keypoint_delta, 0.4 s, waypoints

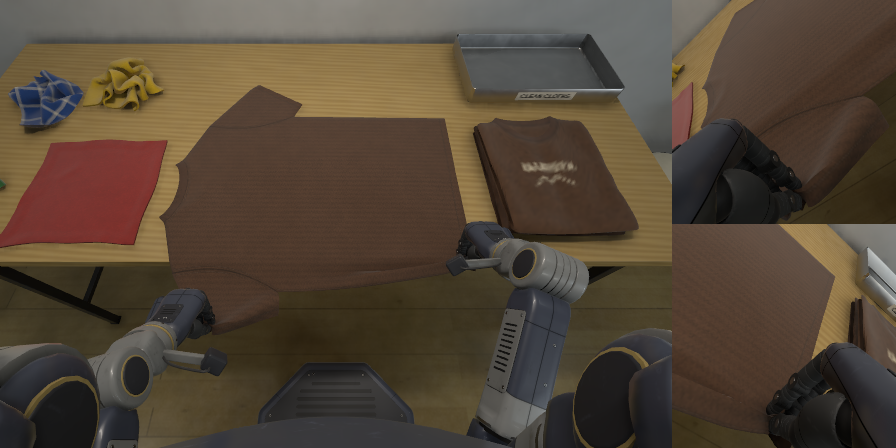R 260 614 272, 0 100 0, 0 0 100, 0, tips 14 41 125, 22 52 126, 4 52 126, -13 47 121, -28 49 109. L -237 611 141, 0 100 0, 0 0 -100, 0, tips 15 -40 125, 22 -53 126, 2 -48 125, -12 -47 122, -28 -49 109. Base. Head 0 60. Camera 1449, 0 87 50, 100 0 0

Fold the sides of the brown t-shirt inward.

R500493503t507541476i496477488m501488493r500500500l500500500 L501472525t505458477i496526488m502509495r500500500l500500500 B501500500 E500500
